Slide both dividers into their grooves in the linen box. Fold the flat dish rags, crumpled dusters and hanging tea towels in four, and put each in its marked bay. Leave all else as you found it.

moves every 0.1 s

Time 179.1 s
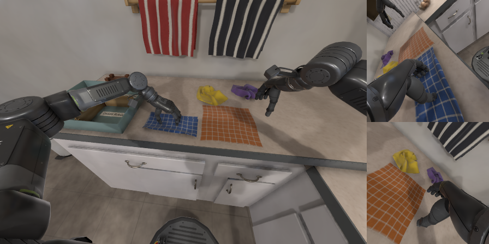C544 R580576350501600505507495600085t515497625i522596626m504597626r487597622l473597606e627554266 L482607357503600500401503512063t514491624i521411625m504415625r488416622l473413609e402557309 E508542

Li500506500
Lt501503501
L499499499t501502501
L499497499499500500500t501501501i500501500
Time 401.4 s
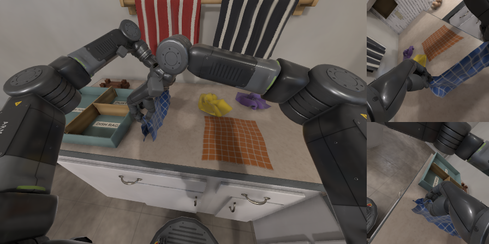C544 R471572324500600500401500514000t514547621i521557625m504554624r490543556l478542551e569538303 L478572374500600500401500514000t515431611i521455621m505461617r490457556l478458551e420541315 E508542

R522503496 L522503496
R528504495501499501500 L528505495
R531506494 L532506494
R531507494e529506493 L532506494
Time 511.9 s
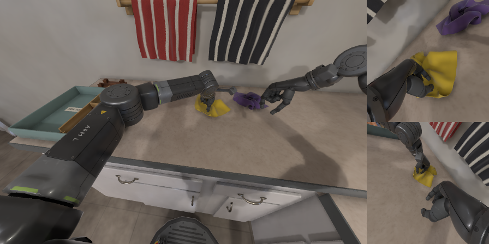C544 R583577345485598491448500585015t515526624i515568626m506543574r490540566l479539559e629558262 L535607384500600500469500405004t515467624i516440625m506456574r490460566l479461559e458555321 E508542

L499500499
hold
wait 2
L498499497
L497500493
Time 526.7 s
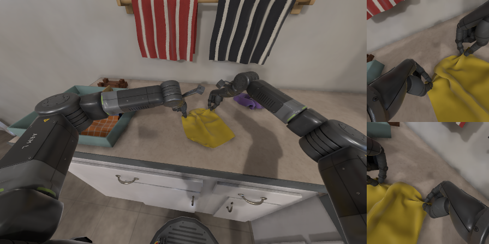C544 R538604382478597490464502593000t518541622i518556624m507545563r490543556l478542551e595567295 L502603368524597503512500401000t515461623i517447624m507455563r490457556l478458551e418559316 E508542

R504466488501503499500 L497468493500501502500
R505468486501504499500 L496468493500502502500e499483499
R505470485500504499500i502484493 L496471492e497482498
R505472482500505499500 L495472491500503502500
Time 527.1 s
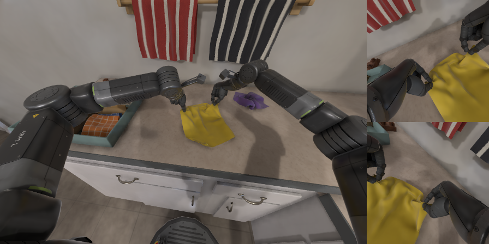C544 R540592377479598492469501595000t518541622i518556624m507545563r490543556l478542551e600562294 L501592366522598502510500400000t515461623i517447624m507455563r490457556l478458551e417553316 E508542

R503473479500506499500 L494473489500504502500
R503474476500507498500e514484490 L494473488500504502500
R503474474500508498500e513482491 L493475487499504502500
R502475472500509498500 L494476486499505502500
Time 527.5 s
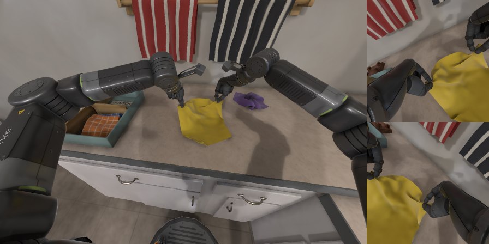C544 R542583369480598495478501598000t518541622i519556624m507545563r490543556l478542551e606556290 L499582361519598501505500400000t515461623i517447624m507455563r490457556l478458551e415548315 E508542

R502476471500509498500 L493477485499505502500
R502476471500509498500 L494475485500505502500
R501476470500509498500 L494476484500505502500
R501476470500509498500 L494477484500505502500
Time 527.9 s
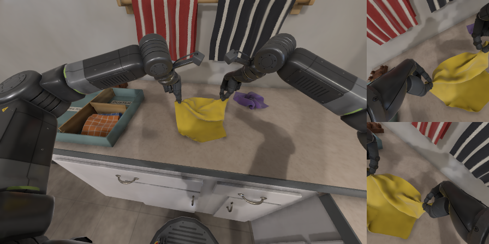C544 R543573358482598498490501600000t518541622i519556624m507545563r490543556l478542551e611550285 L496573356516599499498500400000t515461623i517448624m507455563r490457556l478458551e412543313 E508542

R500476471500509498500 L495477483500505501500
R499476472500508498500 L496476483500505501500e494486494
R498475473499507498500 L496475484500504501500
R498474474499507499500 L496474484500504501500
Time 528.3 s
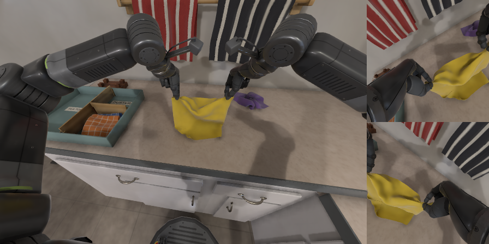C544 R543564348485599500502500600000t518541622i519556624m507545563r490543556l478542551e612545283 L494564350515599499492500400000t515461623i517448624m507455563r490457556l478458551e410539311 E508542

R499474474499507499500 L497475483500503501500
R499475475500506499500 L497475484500503501500
R498476477500506499500 L497476484500503501500
R498480480500505499500e498483496 L498479486500503501500
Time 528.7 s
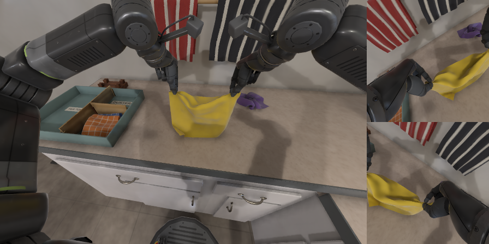C544 R542556340486599501509501600000t518541622i519556624m507545563r490543556l478542551e612539282 L493556345514599498488500401000t515461623i517448624m507455563r490457556l478458551e410534309 E508542

R498483484499504499500 L498484488
R499489488 L499489492
R499494494 L500495496499501500500
L500497499
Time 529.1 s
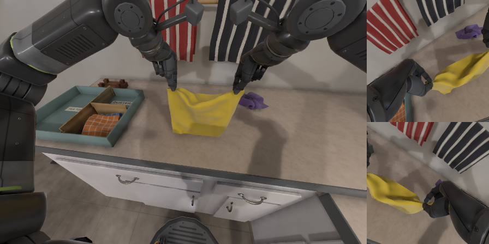C544 R542551334486599501514501599000t518541622i519556624m507545563r490543556l478542551e612534281 L493551341513599498486500401000t515461623i517448624m507455563r490457556l478458551e410532309 E508542

hold
hold
hold
hold
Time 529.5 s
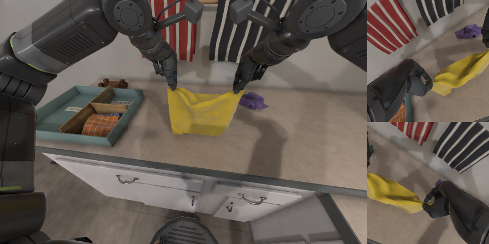C544 R542550334486599501514501599000t518541622i519556624m507545563r490543556l478542551e612534281 L493551341513599497485499401000t515461623i517448624m507455563r490457556l478458551e410532309 E508542

hold
hold
hold
hold
